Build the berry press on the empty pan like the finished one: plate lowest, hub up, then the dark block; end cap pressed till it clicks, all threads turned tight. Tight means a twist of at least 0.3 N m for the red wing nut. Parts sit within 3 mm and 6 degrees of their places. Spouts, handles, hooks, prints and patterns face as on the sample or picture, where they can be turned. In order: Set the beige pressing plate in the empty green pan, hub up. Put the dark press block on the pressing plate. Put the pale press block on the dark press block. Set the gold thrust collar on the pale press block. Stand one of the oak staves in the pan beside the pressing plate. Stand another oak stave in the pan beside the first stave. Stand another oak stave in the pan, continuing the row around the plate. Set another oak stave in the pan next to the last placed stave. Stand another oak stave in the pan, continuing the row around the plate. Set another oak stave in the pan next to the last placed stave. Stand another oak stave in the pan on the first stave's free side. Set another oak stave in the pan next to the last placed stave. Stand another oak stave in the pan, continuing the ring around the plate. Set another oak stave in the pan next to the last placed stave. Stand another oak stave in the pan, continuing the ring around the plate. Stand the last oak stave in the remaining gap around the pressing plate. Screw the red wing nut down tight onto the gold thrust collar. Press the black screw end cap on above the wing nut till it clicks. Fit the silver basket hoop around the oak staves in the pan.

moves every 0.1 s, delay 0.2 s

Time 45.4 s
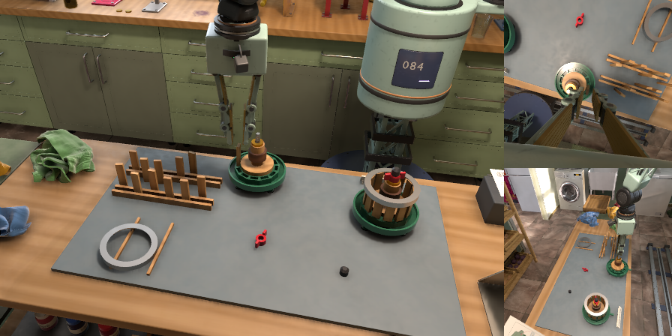C538 R492633455499600500400499498023e532443489

R495493494500481500500
R492499490500481500500
R489504488501481500500
R489505487500481500500
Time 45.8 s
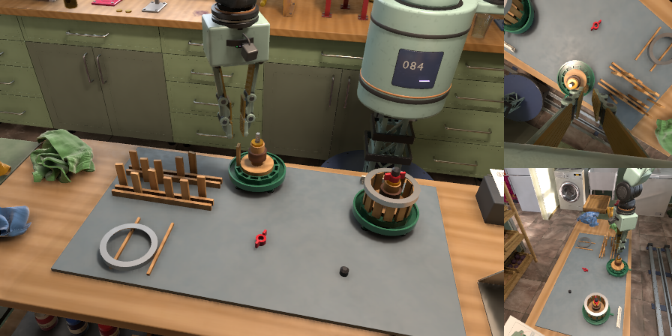C538 R490628453500600500404500471023e534440490

R488504486500481500500
R489505487500481500500
R489506487499481500500
R488505488499481501500
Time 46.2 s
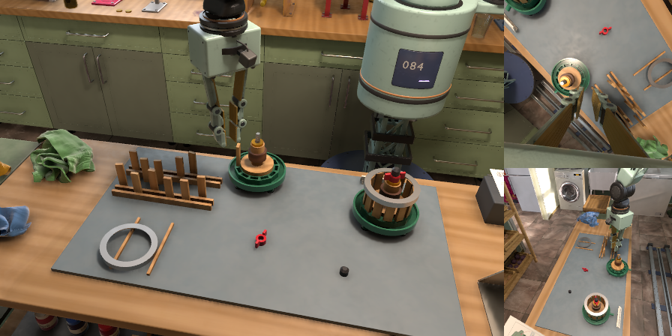C538 R486630449500600501414501448023e532444488

R488505488499481501500
R489505486499481501500
R489505487500481500500
R488505486500481500500
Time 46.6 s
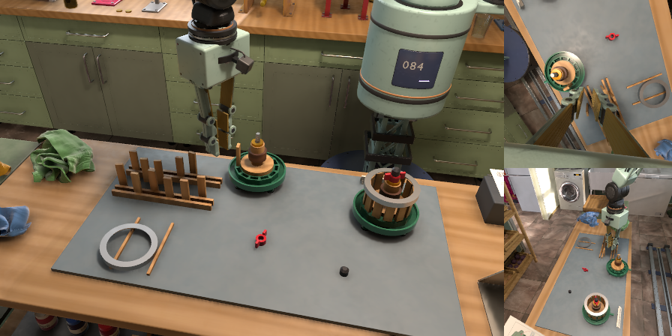C538 R481633443500600500435500424023e529449485

R489505487499482501500
R489505487499482501500
R490506489499481501500
R491509491499481500500
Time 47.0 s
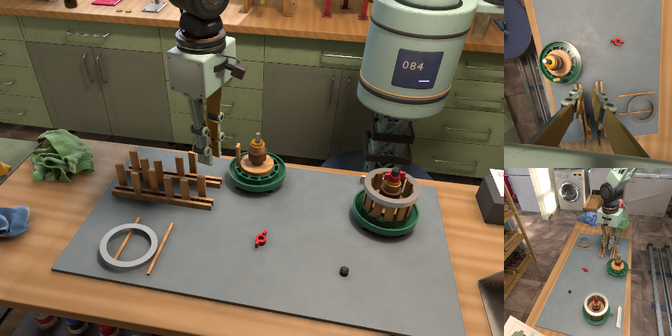C538 R476635437500600501458501409023e527453482

R494510494499483500500
R497510497499486501500
R500510499500490501500
R501509500500494501500
